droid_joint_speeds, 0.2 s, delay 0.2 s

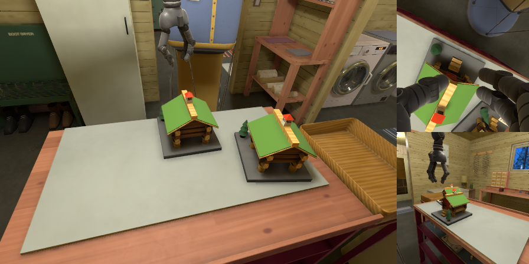R joints 122 35 -111 140 -64 14 65, 491 -94 312, -1 8 -100, -64 77 7, 42, tips 0 -33 176, 15 32 178, -15 32 178. Torso joints 817. Base. Camera 1296 -7 617, -76 1 -65, -2 100 5

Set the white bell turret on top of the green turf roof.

done
